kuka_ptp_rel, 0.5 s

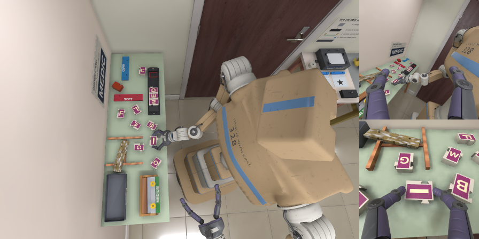R joints -8 -2 -22 73 34 -23 102, 381 -254 20, 67 -23 -71, -32 -95 0, 56, tips 0 -37 146, 0 36 147. L joints 9 48 -13 127 -51 26 165, 279 100 437, 3 -100 -7, -91 -6 42, 126, tips 0 75 146, 0 -74 147. Torso joints 737. Base. Camera 395 35 1258, -16 -29 -95, -95 31 7

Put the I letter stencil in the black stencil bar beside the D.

R: PTP_REL {A1 -2.83, A2 1.26, A3 -1.99, A4 12.13, A5 4.35, A6 -7.55, A7 -5.57}
R: GRIP(40.3)
R: SET_thumb({thumb_x 0.0, thumb_y 5.0, thumb_z -1.4})
R: SET_index({index_x 0.0, index_y -5.8, index_z -2.3})
L: PTP_REL {A1 0.01, A2 0.02, A3 0.05, A4 0.08, A5 0.01, A6 -0.01, A7 0.10}
